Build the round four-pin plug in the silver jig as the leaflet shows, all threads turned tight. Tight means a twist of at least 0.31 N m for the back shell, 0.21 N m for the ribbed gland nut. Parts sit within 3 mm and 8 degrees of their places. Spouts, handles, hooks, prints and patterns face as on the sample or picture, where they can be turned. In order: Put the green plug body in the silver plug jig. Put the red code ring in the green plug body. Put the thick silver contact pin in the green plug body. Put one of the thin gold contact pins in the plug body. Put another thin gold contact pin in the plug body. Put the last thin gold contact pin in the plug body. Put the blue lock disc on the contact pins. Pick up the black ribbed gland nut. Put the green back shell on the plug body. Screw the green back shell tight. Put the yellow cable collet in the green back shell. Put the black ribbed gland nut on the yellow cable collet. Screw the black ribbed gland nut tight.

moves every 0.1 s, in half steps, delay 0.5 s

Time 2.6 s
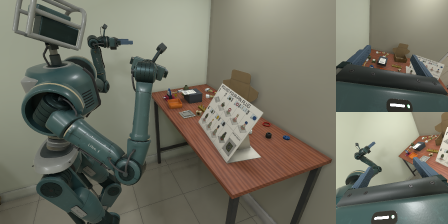C527 R478552452498515599592539496110e466611371 L439545577592508538538498408110e383613572

R500474500e492472497 L500474500e503476489
R500486500e493484499 L500486500e502488490
R500496500
L500500500
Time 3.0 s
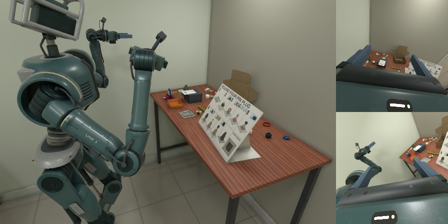C527 R478543452498515599592539496110e466602371 L439537577592508538538498408110e383605572

hold
hold
hold
B502500503
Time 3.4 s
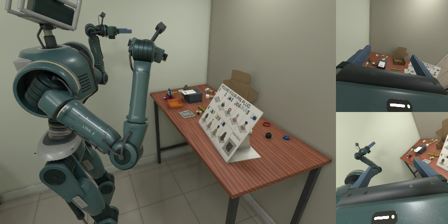C527 R478539452498515599592539496110e464598370 L439532577592508538538498408110e384602570

B505499510
B509499519
B513499527
B518499534
B521498542
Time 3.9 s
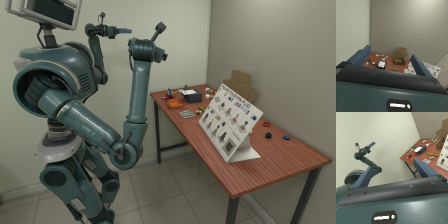C527 R478539452498515599592539496110e465598371 L439532577592508538538498408110e384601570

B525498549
B528498555
B531498561
B533498567
